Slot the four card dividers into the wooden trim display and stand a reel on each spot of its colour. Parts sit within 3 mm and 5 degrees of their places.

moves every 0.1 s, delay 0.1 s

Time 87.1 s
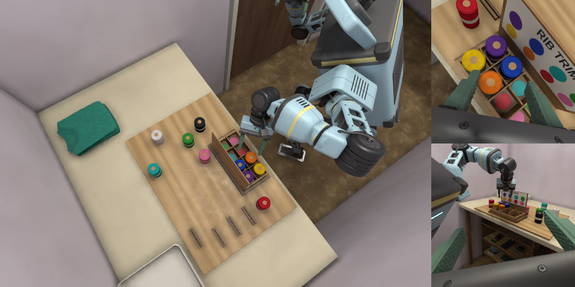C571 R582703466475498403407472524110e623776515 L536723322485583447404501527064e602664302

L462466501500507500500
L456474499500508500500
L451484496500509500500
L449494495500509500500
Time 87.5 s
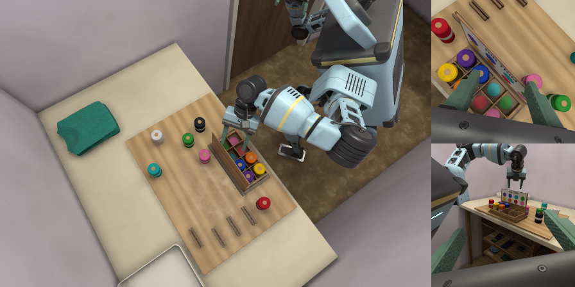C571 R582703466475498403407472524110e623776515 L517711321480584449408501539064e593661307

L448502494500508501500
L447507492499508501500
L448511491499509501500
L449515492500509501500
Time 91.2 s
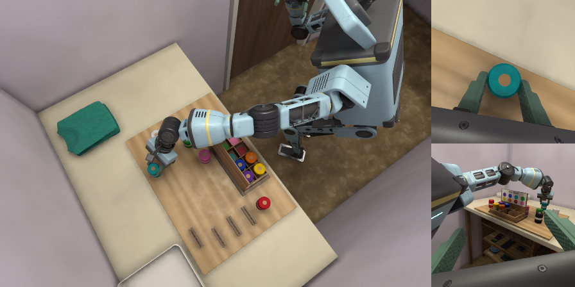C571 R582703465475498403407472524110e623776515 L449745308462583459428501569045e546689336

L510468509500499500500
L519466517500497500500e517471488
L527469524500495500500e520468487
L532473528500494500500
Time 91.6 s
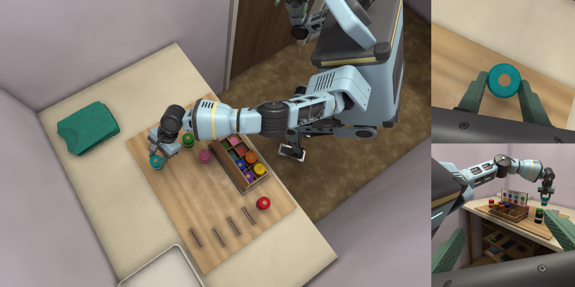C571 R582703465475498403407472524110e623776515 L456732316463583458425500567045e553677332

L534477530500493499500
L536481531500492499500
L537484531500491499500
L538486531500492499500e515480500
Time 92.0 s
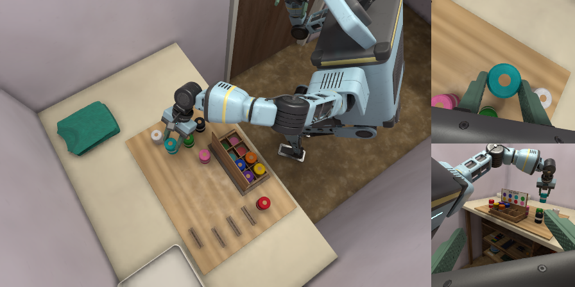C571 R582703466475498403407472524110e623776515 L471723330468583454418501558045e561665331

L540488531500492499500e513488494
L541489529501492500500e513490494
L542490527501492500500e513487498
L545491524500491499500e512492495
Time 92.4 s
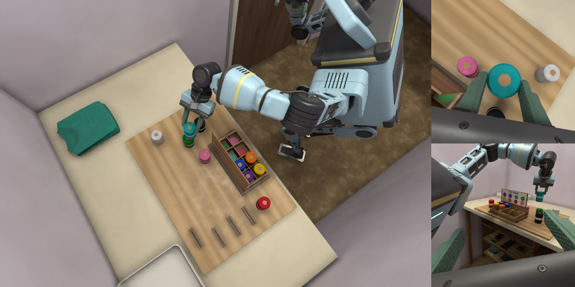C571 R582703465475498403407472524110e623776514 L489717343473583451412500548045e568659329

L547492519500491499500e511497489
L548496506500492499500e516499483
L548498493500492499500e523496480
L543502478500491499500e526501474
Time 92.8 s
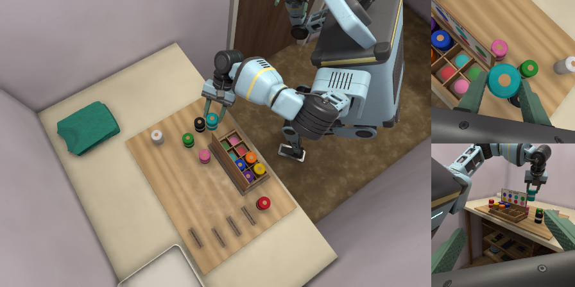C571 R582703466475498403407472524110e623776515 L509715346480583448407500537045e576657322

L535506466501491499500e525511468
L526513460501492499500e523517467
L520517461500494499500e523511475
L513520470499496499500e517508484
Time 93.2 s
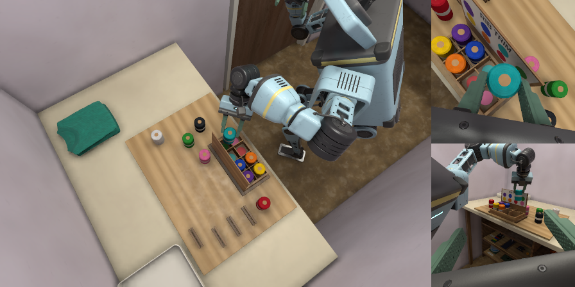C571 R582703465475498403407472524110e623776514 L522719331486583447404500527045e587662309

L508520480
L504517489
L501511495500499500500
L500506499
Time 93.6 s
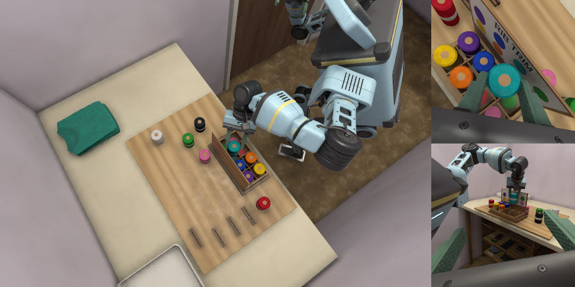C571 R582703465475498403407472524110e623776515 L525726325487583446403501525045e589666305

hold
hold
hold
L499505499
L499512499
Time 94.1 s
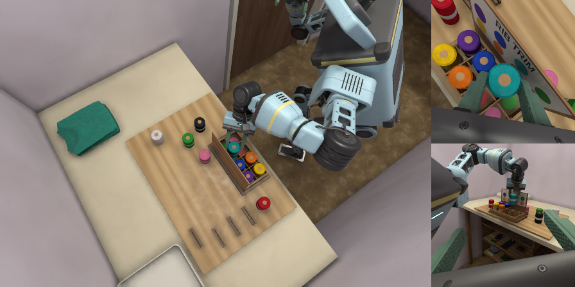C571 R582703466475498403407472524110e623776515 L525727325487583446403501524045e589667305

L499521499
L499526499
L499527500
L500524500
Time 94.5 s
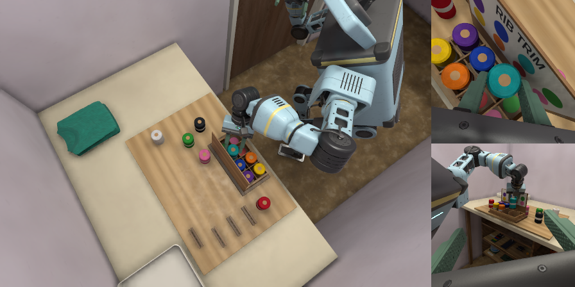C571 R582703466475498403407472524110e623776515 L524737325487583446403501524045e586671304

L500520500
L500515500
L500511500
L500507500
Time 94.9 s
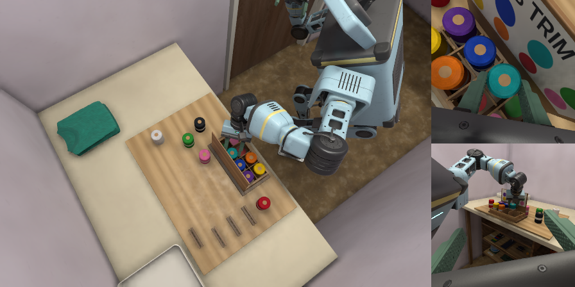C571 R582703466475498403407472524110e623776515 L524745325487583446403501524045e583673304

L500504500
hold
hold
L500501500501500500510
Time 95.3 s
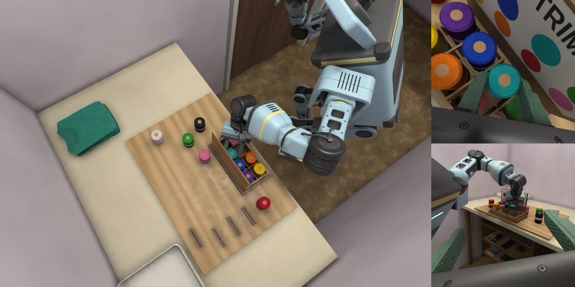C571 R582703466475498403407472524110e623776515 L524746325487583446403501524045e583674304

L500501500501500500508
hold
hold
L500499500
L500494500
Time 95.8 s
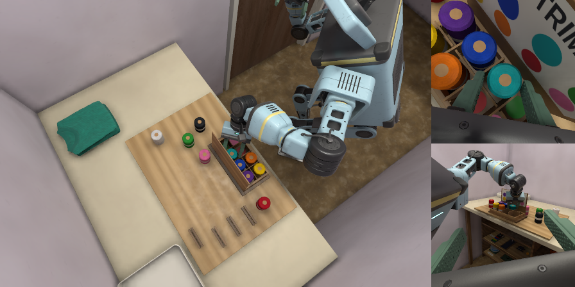C571 R582703466475498403407472524110e623776515 L524746325487583446403501524053e583674303

L500487500
L502475498
L506466495
L516465486e531481496
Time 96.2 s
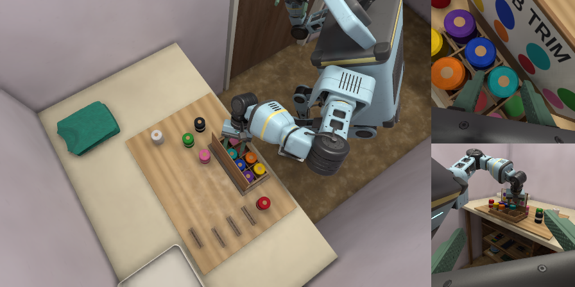C571 R582703466475498403407472524110e623776515 L525738324487583446403501524053e588670303

L526469477501500499500e544483492
L532476470e551490489
L534484467501500499500
L533491464502500499500
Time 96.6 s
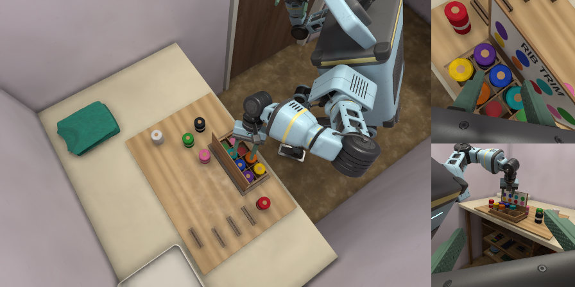C571 R582703466475498403407472524110e623776515 L536726314487584448403501525053e610665300

L531496461502500499500
L527503459502500499500
L521510457e537510496
L514517458501499500500e526514494
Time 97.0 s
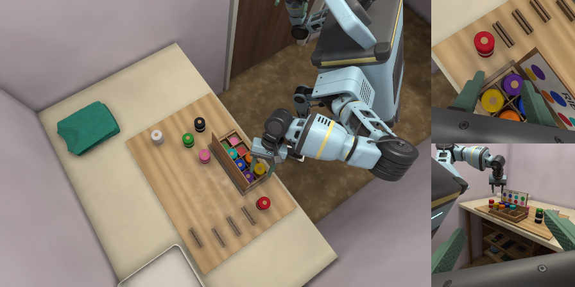C571 R582703466475498403407472524110e623776515 L549726297488586451403501525053e630667298

L509522461502499500500
L505524471501500499500
L502522481
L500517491500500500500
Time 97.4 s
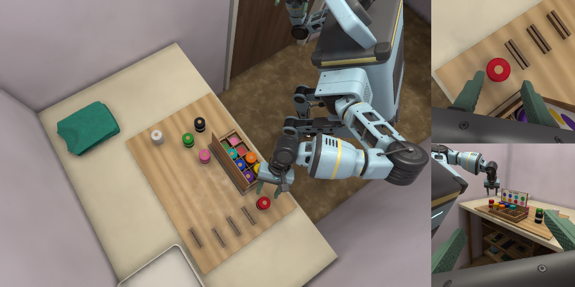C571 R582703465475498403407472524110e623776514 L553735282489587452403501525053e635671297

L500511496
L500505499
hold
hold
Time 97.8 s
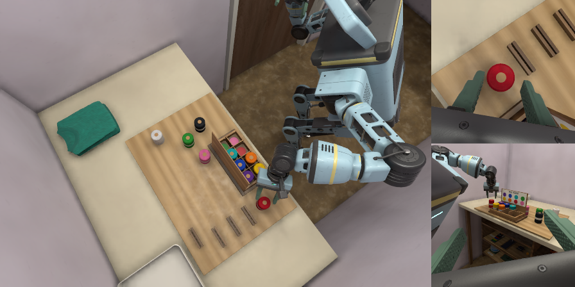C571 R582703466475498403407472524110e623776514 L553739280488587452403500525053e634672296

L500504498500500500512
L501509495
L500514496
L500517499
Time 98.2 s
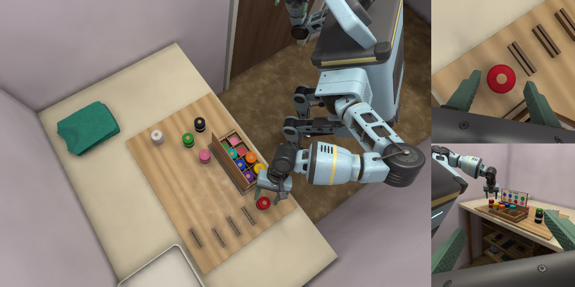C571 R582703466475498403407472524110e623776514 L554742279488587452403500525065e634673296

L500515500
L500509500
L500505500
L500501500
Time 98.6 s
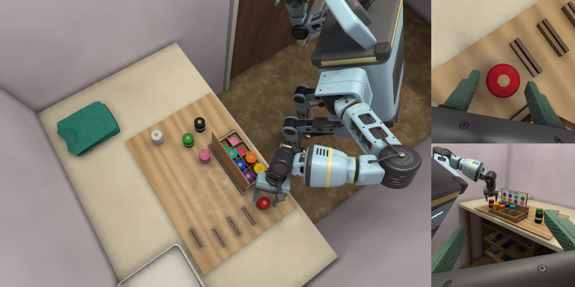C571 R582703466475498403407472524110e623776514 L554748279488587452403501525065e633674295

hold
hold
L500500500500500500460
L500500500500500500460
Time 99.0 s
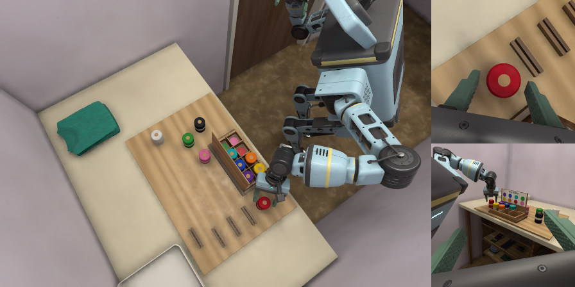C571 R582703466475498403407472524110e623776514 L554748279488587452403501525060e633674295

L500500500500500500460
L500500500500500500460
L500499500500500500490
L500494500500500500490
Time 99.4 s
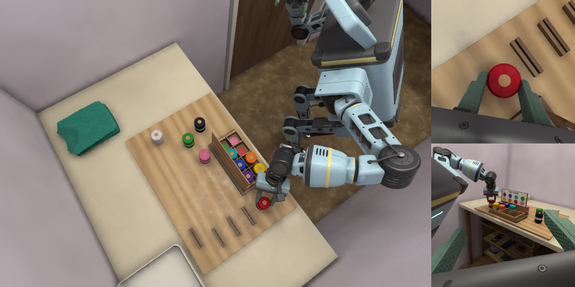C571 R582703466475498403407472524110e623776514 L554748279488587452403501525045e633674295

L500486500500500500490e504500501
L500475505e505497503
L498466512e504493504
L496463523e498491504
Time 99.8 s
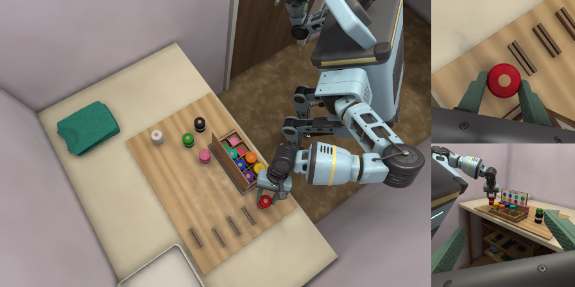C571 R582703465475498403407472524110e623776514 L553737281488587452403500525045e634672296

L494464532e492491504
L492468539
L489473543
L486478544
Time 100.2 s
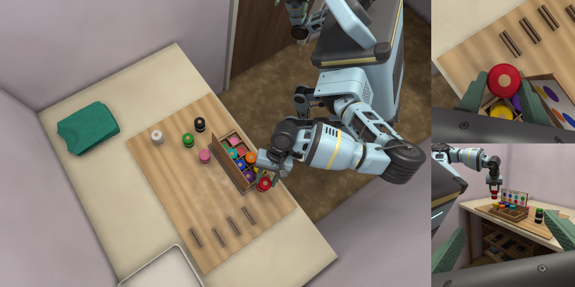C571 R582703466475498403407472524110e623776514 L549723297488587452403501525045e628668298

L484482545
L483487546
L482494547
L482503546
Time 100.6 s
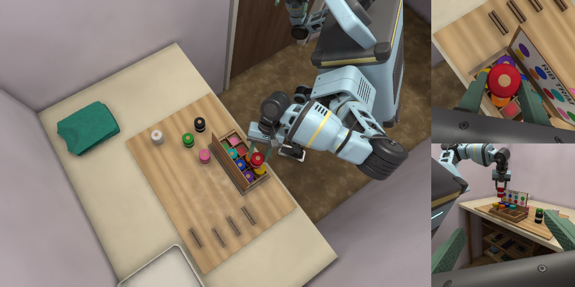C571 R582703465475498403407472524110e623776515 L542717318489587452403501525045e612664300

L483512542
L488518532
L492521522
L495518511
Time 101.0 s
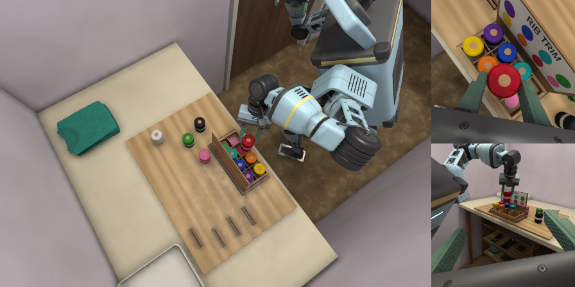C571 R582703466475498403407472524110e623776515 L536724332489587452403501524045e597662305

L498512504
L500506501
L500502500
hold
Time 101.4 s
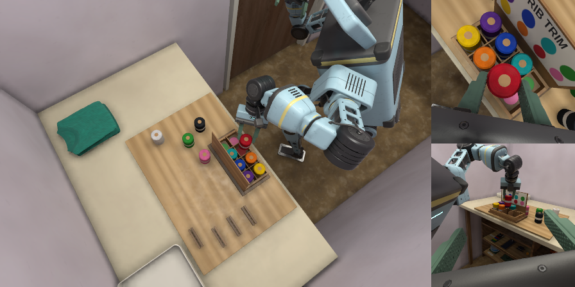C571 R582703466475498403407472524110e623776515 L536727333489587453403501525045e595662305

hold
L499505499
L499512499
L499520499
L499526499
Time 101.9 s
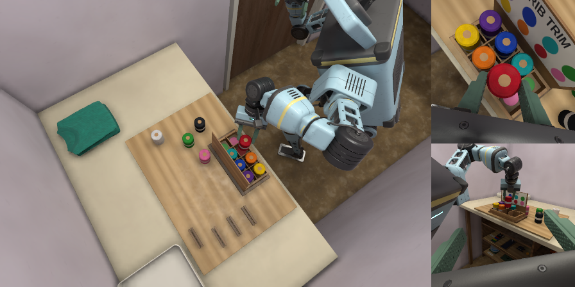C571 R582703466475498403407472524110e623776515 L536731333489587453403501524045e593664305

L499527499
L499524500
L500519500
L501515501
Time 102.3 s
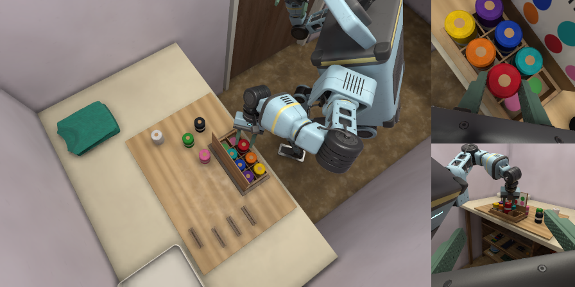C571 R582703466475498403407472524110e623776515 L535742332489587452403501524045e589668304

L500511501
L500507500
L500503500
L500501500
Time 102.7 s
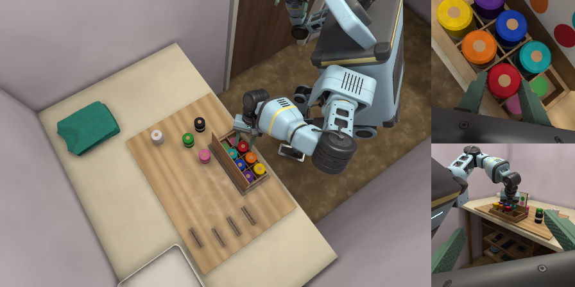C571 R582703466475498403407472524110e623776515 L535746333489587453403501524045e588669304

hold
hold
L500501500500500499520
hold
hold
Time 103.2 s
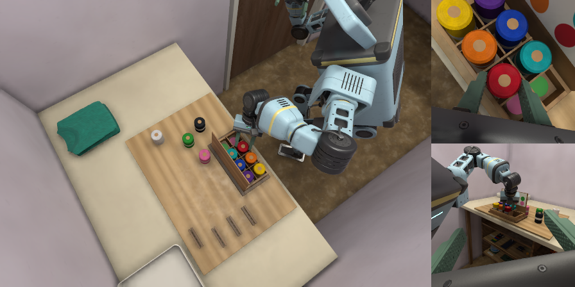C571 R582703466475498403407472524110e623776515 L535746333489587452403501524059e588669304

hold
L500496500
L500490500
L498480501
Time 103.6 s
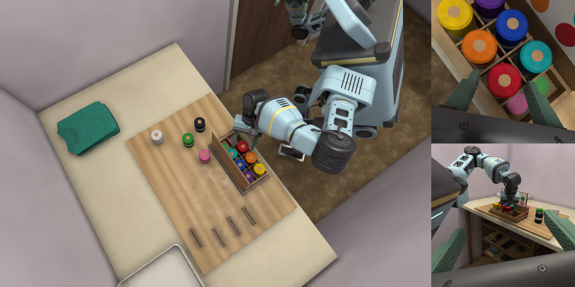C571 R582703466475498403407472524110e623776515 L535745333490587453403502524065e588669304

L495468503
L487464510500502500500
L474465519500505501500
L464473525499509500500
